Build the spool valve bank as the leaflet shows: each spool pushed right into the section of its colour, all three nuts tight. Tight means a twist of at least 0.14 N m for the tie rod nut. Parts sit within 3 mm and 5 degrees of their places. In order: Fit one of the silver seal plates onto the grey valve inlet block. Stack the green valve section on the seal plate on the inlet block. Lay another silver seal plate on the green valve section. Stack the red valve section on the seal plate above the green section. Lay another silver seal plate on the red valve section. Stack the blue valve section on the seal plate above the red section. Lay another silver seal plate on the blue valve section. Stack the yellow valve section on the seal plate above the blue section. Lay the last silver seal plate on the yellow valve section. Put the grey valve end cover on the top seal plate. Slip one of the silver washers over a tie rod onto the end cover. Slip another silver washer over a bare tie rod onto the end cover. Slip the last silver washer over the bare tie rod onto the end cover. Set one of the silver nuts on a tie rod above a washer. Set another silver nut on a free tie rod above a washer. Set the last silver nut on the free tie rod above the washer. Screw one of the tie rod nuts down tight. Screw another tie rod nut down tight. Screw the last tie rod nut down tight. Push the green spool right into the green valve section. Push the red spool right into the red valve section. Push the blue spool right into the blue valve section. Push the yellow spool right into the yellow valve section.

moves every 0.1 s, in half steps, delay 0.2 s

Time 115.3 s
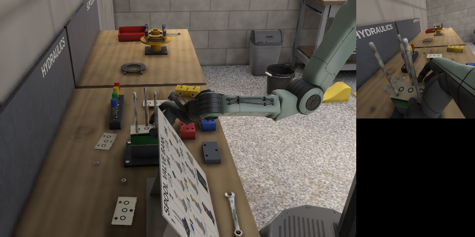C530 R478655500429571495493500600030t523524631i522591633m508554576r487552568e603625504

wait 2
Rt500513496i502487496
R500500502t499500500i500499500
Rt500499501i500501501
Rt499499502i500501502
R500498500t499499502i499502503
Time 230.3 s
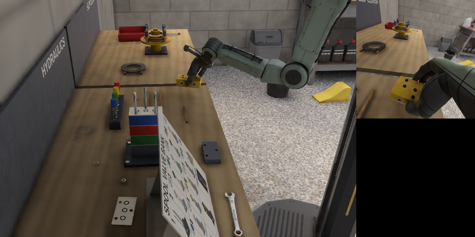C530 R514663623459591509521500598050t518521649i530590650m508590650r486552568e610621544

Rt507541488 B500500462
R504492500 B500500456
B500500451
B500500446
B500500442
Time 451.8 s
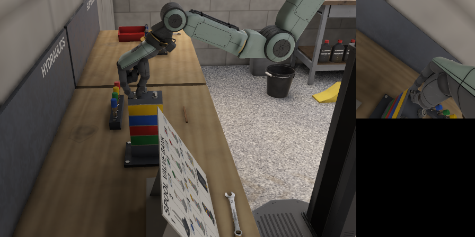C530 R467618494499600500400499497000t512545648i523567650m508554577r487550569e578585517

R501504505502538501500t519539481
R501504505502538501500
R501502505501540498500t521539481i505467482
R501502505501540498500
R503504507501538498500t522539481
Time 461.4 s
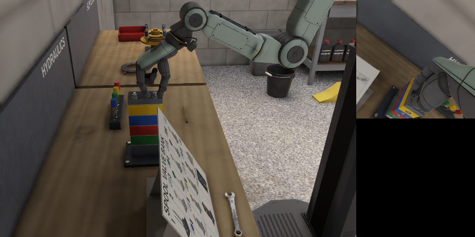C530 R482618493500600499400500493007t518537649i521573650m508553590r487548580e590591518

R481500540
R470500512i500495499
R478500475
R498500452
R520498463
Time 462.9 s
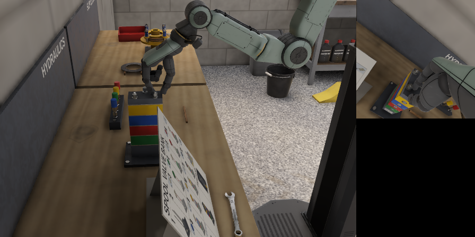C530 R485618500500600499400500493005t520539648i521573650m508553590r487548580e593592521

R473500498
R471498483
R486500461
R510500459
R529498478t506505499
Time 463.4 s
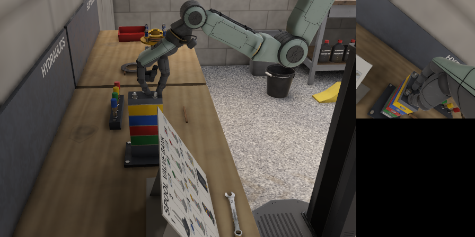C530 R481618498500600499400500493005t519539649i521573650m508553590r487548580e589591520

R528500507t505505499
R513500538t501501500
R491502543
R474502529
R472498493i500497499
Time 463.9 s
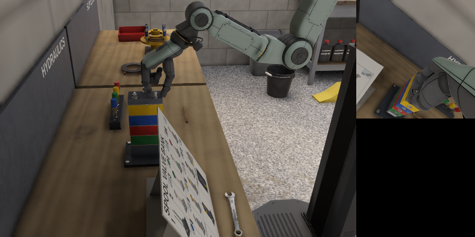C530 R485617496499600499400499492006t521540649i521577651m508553590r487548580e593592520

R488500461
R509500457
R529498475t505504499i500501500
R528500507t504505498
R513500540t501501499
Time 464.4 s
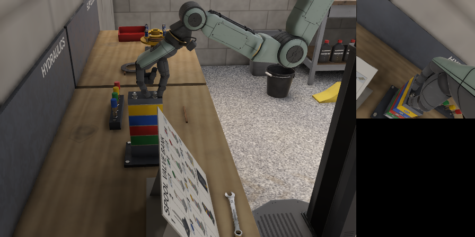C530 R481618494500600499400500493008t517536650i521573650m508553590r487548580e590591518

R491500543
R472502528t499499501i500495499
R472500493
R487500460
R509500457
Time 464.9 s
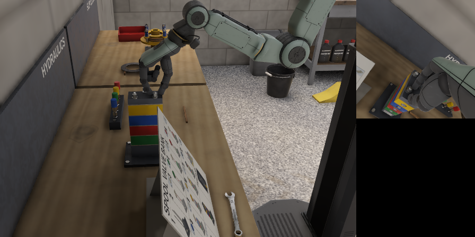C530 R482618500500600499400500493005t520539648i521574650m508553590r487548580e591591520

R529498475
R528500507t504505498
R513500540t501502499
R491500543t500500499
R473502526t499499501i499495499
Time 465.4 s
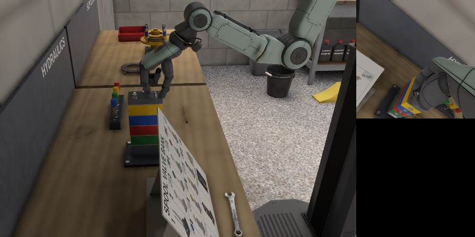C530 R485618494500600500400500493005t520539649i521573650m508553590r487548580e593592519

R472500493
R488500461
R509498457
R529498475t505504499
R528500507t504505499
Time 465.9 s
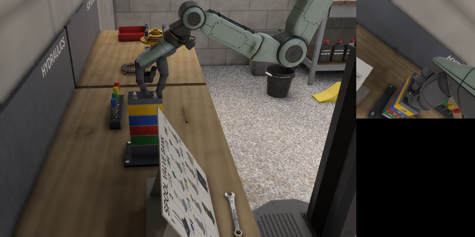C530 R480618498500600499400500493007t518537649i521573650m508553590r487548580e589591519

R513500540t501501499
R491500543
R473502526
R472500493t499500500
R487500460
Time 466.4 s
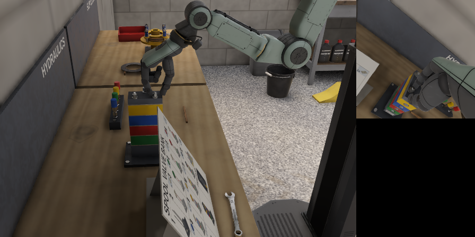C530 R484618498499600499400499493006t520540648i520577651m508553590r487548580e593592520

R509500457
R529498475t504505500
R528500507t504505500
R513500540t501501500
R491500543
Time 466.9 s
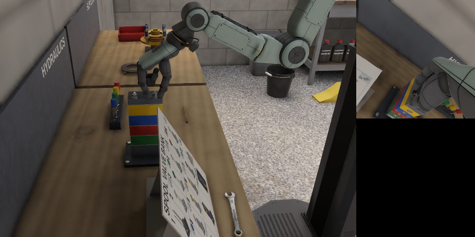C530 R483618493500600500400500493006t519538649i521573650m508553590r487548580e591591518

R472502528
R472498493
R488500461
R509500457
R529498475
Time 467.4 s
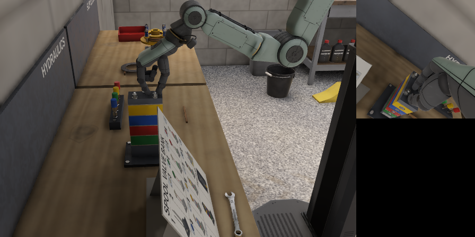C530 R480618499500600499400500493005t519539649i521573650m508553590r487548580e589591520

R528500507t503505499
R512500539t501501500
R501500545
R502502529
Ri501495499
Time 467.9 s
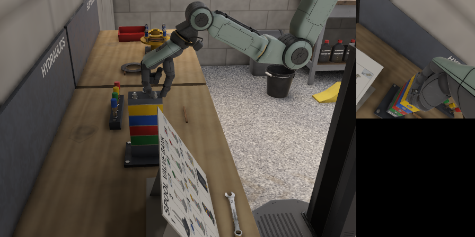C530 R485617496499600499400499492006t520540649i521578651m508553590r487548580e593592520

Ri500498500
R499500497i500499500
Ri500500499
hold
R498500496
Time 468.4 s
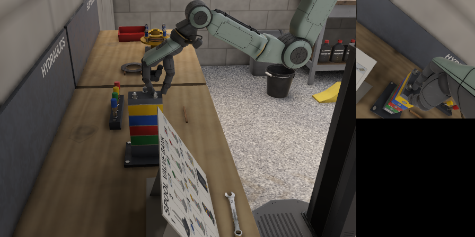C530 R485618500500600499400500493005t520539649i521573651m508553590r487548580e593592521

R491496483
R486494476i500501501
R491498481
hold
hold
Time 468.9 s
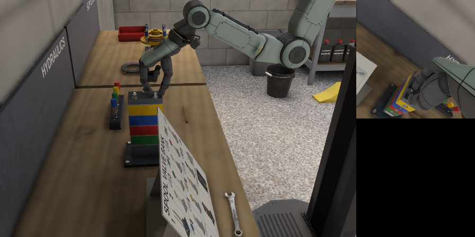C530 R483617497500600499400500493005t520539649i521574650m508553590r487548580e591591520

hold
hold
hold
hold
hold
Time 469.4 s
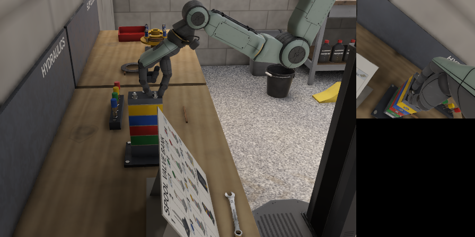C530 R483617496500600499400500493005t520539649i521574650m508553590r487548580e591591519

hold
R502502501500480500500t500498500i500501500
R500504500500458500500i500502500
R499504502500444500500
R499502502500436500500t500499500
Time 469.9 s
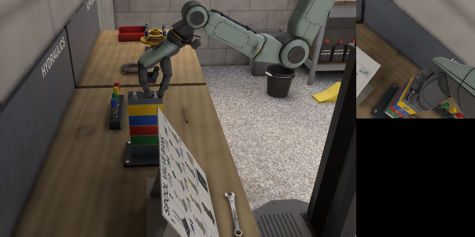C530 R483618496500600500402500482006t520538649i521574650m508553590r487548580e591591520

R497502501500440500500
R500504500498452499500
R500502500498472499500
hold
Rt498499500
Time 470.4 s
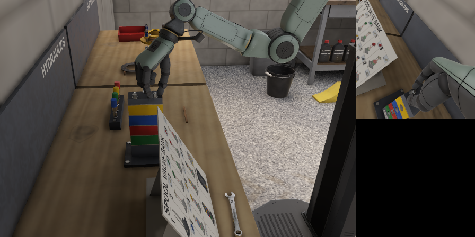C530 R483618496500600500423500436007t521538649i521575650m508553590r487548580e584589524

R500502500500500500500t498499500
Rt498498500
Rt499500500i500498500
R500504500t499504500i500495500
R498504499502500501500t500505500i500494500
R498506499i501494500
Rt500505500i500499500
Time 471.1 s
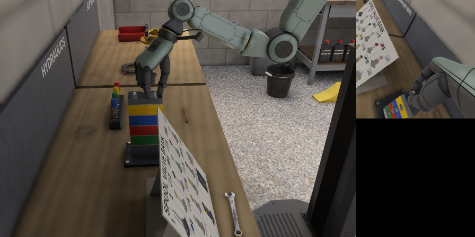C530 R483618496500600499424500435007t520537649i521574650m508553590r487548580e583588524

Rt500505500
R500506500t500506499
Rt501512496i502486495m500500499r500500499
Rt502525490i505471488m500500496r500500497
Rt504537482i508459479r500500496
R500504500499512502500t505537482m500500496r500500496
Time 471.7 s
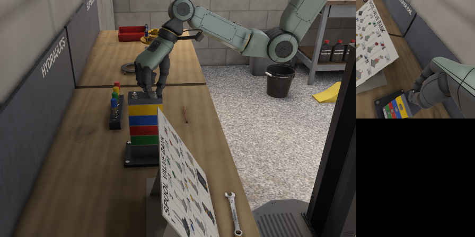C530 R482618496500600500424500435000t520543649i521570650m508553589r487548579e583588524

R500504500499526502500t505537482m500500496r500500496
R500504500500534500500m500500496r500500497
R499504502500536500500t508537482m500500496r500501497
R499504502500536500500i507463480m500500496r500501497
R501504503500536500500
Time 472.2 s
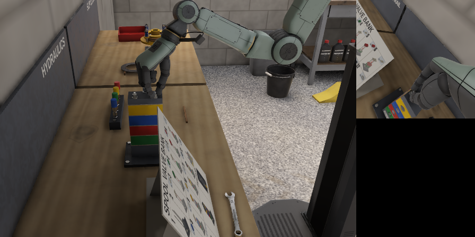C530 R483618496500600500413500451000t516544648i523568650m508553582r487548573e586590523

R501504503502536501500t512538482m500500497r500501497
R500504504502536501500m500501497
R500504504500534500500
R500504504501534498500t514538482i507464481r500502499
R501504503501536498500
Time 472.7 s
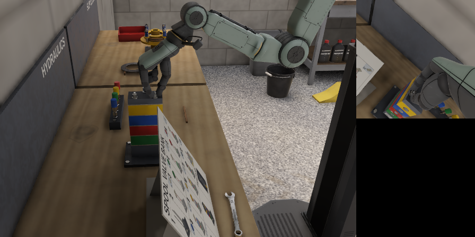C530 R482618496499600499402499482000t514544648i522567650m508554577r487550569e591591521

R501504503501538498500
R502504504503536499500
R502504504503536499500
R502504504501536498500t515539481r500500499
R502504504501536498500
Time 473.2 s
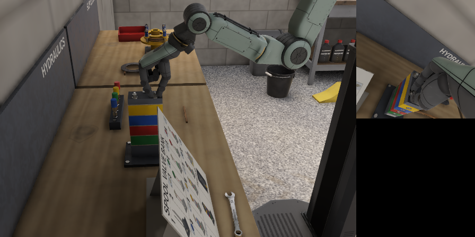C530 R482618496499600500401499514000t515543648i522567650m508554576r487552568e591591518

R502504504501536498500
R502504504501536498500
R502504504501528498500
R503504502501518498500t516539481i507465482
R503504502501514498500
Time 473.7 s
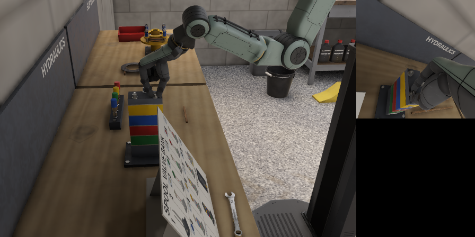C530 R482618496499600500411499545000t515543648i523567650m508554576r487552567e589590514

R503504502501514498500
R503504502501514498500
R503504502501514498500t517539481
R503504502501522498500
R503504502501530498500
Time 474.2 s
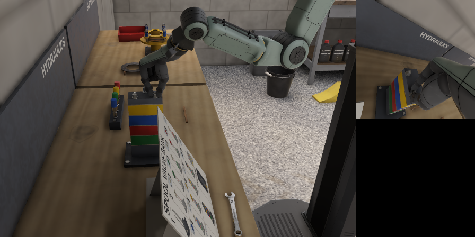C530 R482618496499600500417499555000t516543648i522567650m508554576r487552567e587589512

R502504501499534497500
R502504501499536497500
R502504501501538498500
R503504499501538498500
R503504499501536498500t517540480i507466482
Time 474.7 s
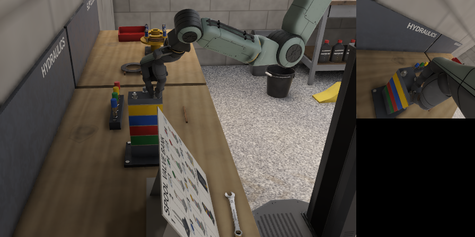C530 R482618496499600500435499576000t516543648i522567650m508554576r487552567e582586508

R503504502501536498500
R504504500499526497500
Rt519540480
hold
hold
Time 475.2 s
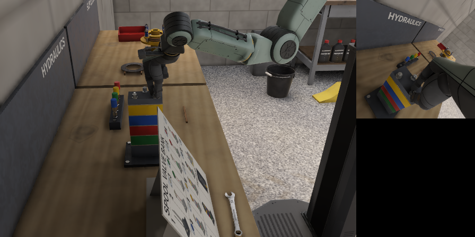C530 R482618496499600500457499590000t515543648i522567650m508554576r487552567e576582504

R500500500500500500500
hold
Rt520540479
hold
Rt515529488i504475489
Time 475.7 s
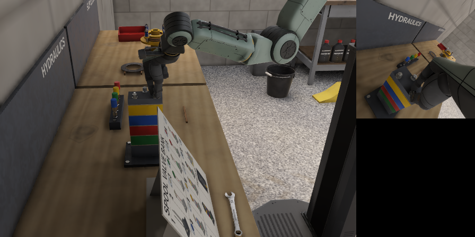C530 R482618496499600501457499590000t516543648i522567650m508554576r487552567e576582504

Rt505509498i501492498
Rt499500500i499500500
Rt500499500i499501500
hold
Rt501500500i500501500
Rt501498499i499503499
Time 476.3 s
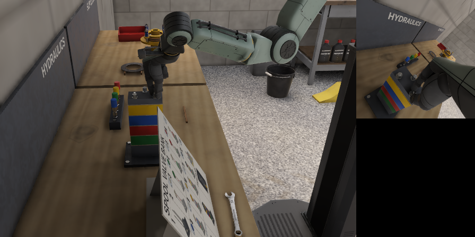C530 R482618496499600500458499591002t514541649i522569651m508554576r487552567e576582504

Rt503494500i499507499m500500502r500498504
Rt504494500i498508499m500501505r500498506
Rt503498500m500500506r500499507
Rt502501500i500501500m500496507r500499507
Ri500499501m500497506r500499506
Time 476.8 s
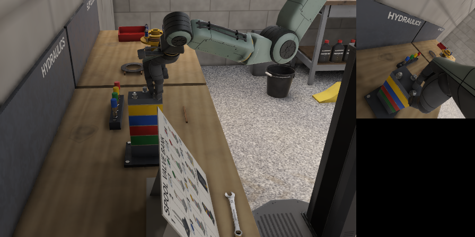C530 R482618496499600500458499591012t518535648i521576649m508554580r487550572e576582504

Rm500500506r500499504
Rm500502504
Ri500499500m500501502r500500501
R500500500500496500500m500500501
R500502500500476500500m500500501
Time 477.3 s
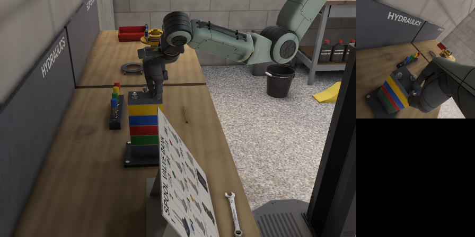C530 R482618496499600500458499591009t519536648i521577650m508552589r487549579e576582504

R500504500500454500500
R502504501500436500500
R500504500500424500500
R498504499500422500500
R498504499499426502500
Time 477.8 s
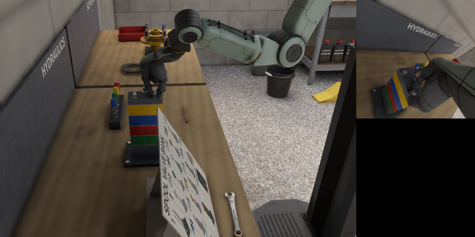C530 R483618496499600501427499568009t519536648i521576650m508552589r487549579e582586508

R500504500499428502500
R500504500500428500500
R500504500498430499500
R500504500498432499500
R500504500498432499500
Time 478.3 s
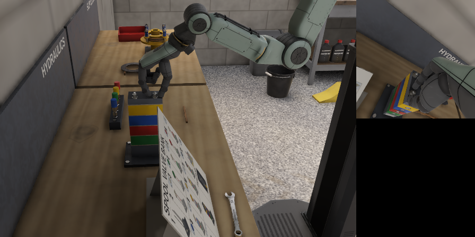C530 R482618496499600501400499505009t520537648i521576650m508552589r487549579e591591517

R500504500498432499500
R500504500500430500500
R500504500501428498500i499501500
R499504502501426498500t499499501i499500500
R496504502498424499500i500499500
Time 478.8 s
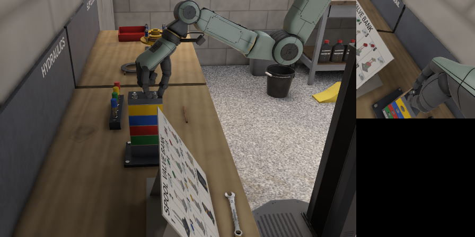C530 R482618496499600500414499449008t520537648i521576650m508552589r487549579e587590523

R497504501498420499500t498498501i500499500
R499504502500422500500
R499504502500434500500t496497501
R497504501499454497500
R497504501499476497500t496496501
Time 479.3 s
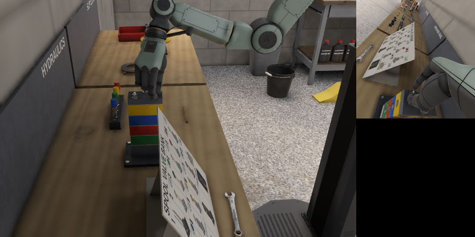C530 R483618496499600501476500403007t521538649i521576650m508553590r487549579e571582526

hold
Rt497496500
hold
R498506503t499503500i500497500
Rt501505500i501495500
R498508503t501505500i501494500
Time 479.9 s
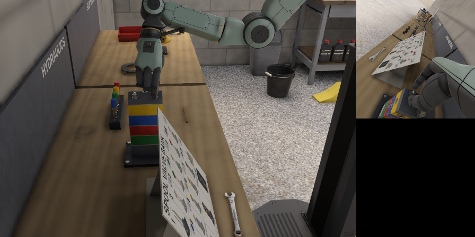C530 R483618496500600500491500400008t519537649i521576650m508553590r487549579e564577526

R497508501497500501500t501506500i501494500
Rt500506500i500499500
Rt500506499
Rt500508499
Rt501511496i502487496m500500499
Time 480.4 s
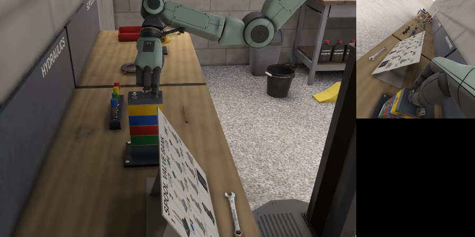C530 R482618496499600500491500400001t520542650i521572651m508553590r487549579e564577527

Rt502525490i505472489m500500496r500500497
R499508497500506500500t504537482i508459480
R501508498500520500500t505538481i506458478m500500496r500500496
R503508499498530499500m500500496r500500497
R500508500498536499500t507539481i507461479m500500496r500500497
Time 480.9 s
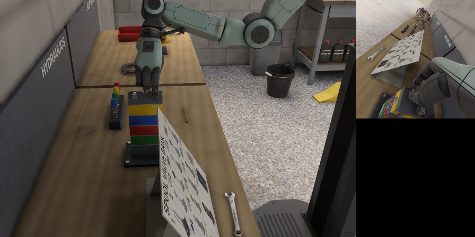C530 R482618496499600500487500401000t520545649i524570651m508553586r487549577e565577527

R497506501500536500500m500500496r500500497
R496506500500536500500m500500496r500501497
R495506501500538500500t512539481m500500496r500501497
R496506502499538502500
R496506502499538502500t514539481i507462480m500501497r500501497
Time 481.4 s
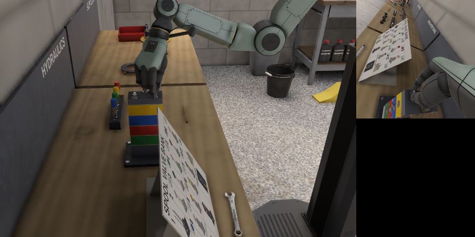C530 R483618496500600500456500410000t514545648i522569650m508553579r487549572e573583526

R493506503500538500500
R493506503500534500500t517539481
R495506504500526500500t518539481r499501499
R494506506500518500500
R494506506500514500500t521539481i506465481r500501499
